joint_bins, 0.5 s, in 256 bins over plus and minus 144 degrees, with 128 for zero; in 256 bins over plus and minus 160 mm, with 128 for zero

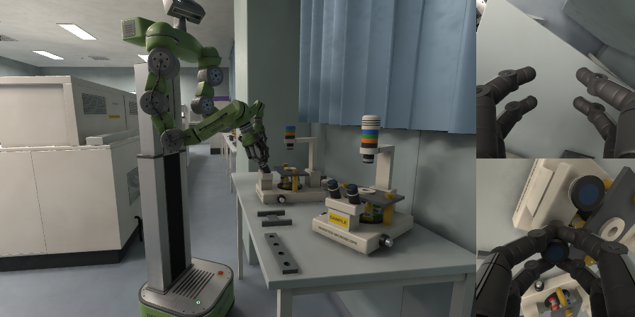R joints -24 -18 30 108 143 117 108, 450 -21 990, 37 20 -90, 46 81 37, 0, tips 21 -4 146, 18 9 146, -18 6 146, -18 -8 146. L joints 60 -20 58 79 112 158 -68, 260 513 992, 0 0 -100, 49 87 0, 42, tips 19 29 146, 18 -29 146, -18 -29 146, -18 29 147. Torso joints 825. Base. Camera 777 -1090 1195, -38 91 -17, 92 38 -2

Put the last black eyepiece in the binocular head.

128 129 127 127 129 126 129 0 128 128 128 128 128 128 128 128 128 128 128 128 128 128 128 128 128 128 128 84 128 128 128 128 128 128 128 128 128 128 128 128 128 128 128 128
